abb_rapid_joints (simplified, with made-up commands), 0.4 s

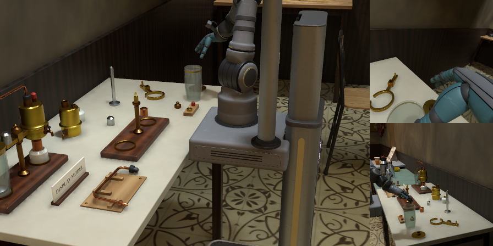R joints 121 11 47 119 59 32 -44, 290 -377 194, 53 24 -81, 41 -91 0, 81, tips 13 -10 103, 20 89 104, 5 90 105. Torso joints 519. Base. Camera -230 1491 733, 28 -87 -40, -96 -29 -3
MoveAbsJ [121.3,10.7,47.5,118.7,59.1,32.2,-44.5], v10, fine, tool0;
g_MoveTo 80.6;
Set_thumb [12.6,-10.4,103.3];
Set_index [19.9,88.9,104.3];
Set_middle [5.3,89.6,105.3];
Set_torso [519.2];
Set_base [0.0,0.0,0.0];

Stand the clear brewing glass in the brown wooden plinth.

MoveAbsJ [121.8,15.1,47.2,120.3,60.4,31.5,-52.8], v80, fine, tool0;
Set_base [-0.1,-0.1,0.0];
